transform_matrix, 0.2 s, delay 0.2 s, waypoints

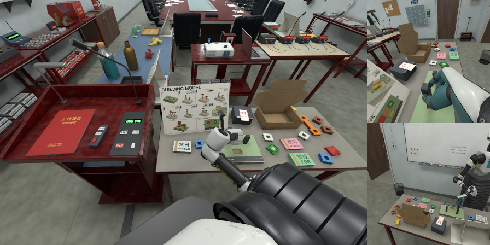R 323 -492 140, 56 -37 -74, -54 -84 1, 5, tips 15 33 124, 15 61 125, 7 45 63, -10 43 56, -22 42 51. Base. Head -31 48. Camera 59 -44 729, 57 -35 -75, -52 -85 0
matrix: 0.630 -0.540 0.558 0.323 -0.397 -0.842 -0.366 -0.492 0.667 0.009 -0.745 0.140; gripper: 0.005; thumb: 0.015 0.033 0.124; index: 0.015 0.061 0.125; middle: 0.007 0.045 0.063; ring: -0.010 0.043 0.056; little: -0.022 0.042 0.051
base: 0.000 0.000 0.000
head: -0.550 0.837

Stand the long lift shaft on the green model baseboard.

matrix: 0.606 -0.547 0.577 0.325 -0.391 -0.837 -0.383 -0.493 0.693 0.007 -0.721 0.132; gripper: 0.000; thumb: 0.018 0.063 0.111; index: 0.021 0.031 0.111; ring: -0.010 0.044 0.056; little: -0.021 0.041 0.051
base: 0.000 0.001 0.001
head: -0.547 0.838
